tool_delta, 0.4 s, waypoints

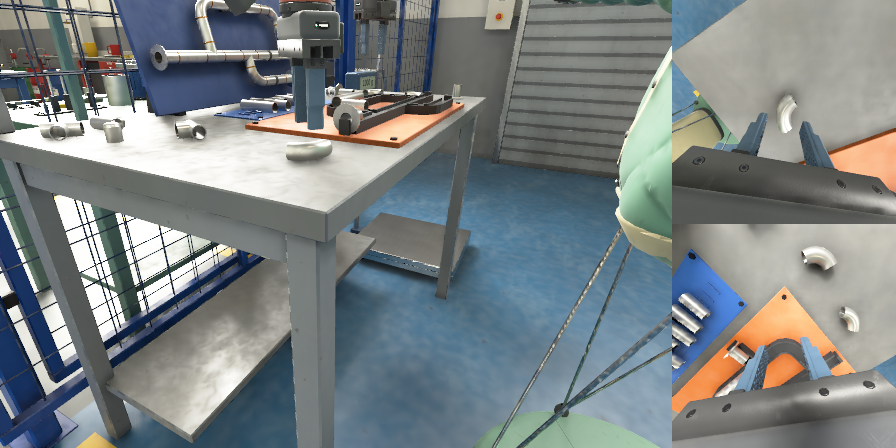R 104 2 1140, 0 100 0, 84 0 55, 45. L -37 83 516, 0 100 0, -38 0 93, 46. Camera 943, 0 43 90, 100 -1 0

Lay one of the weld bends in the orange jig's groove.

R500500499 L499499539500500496500
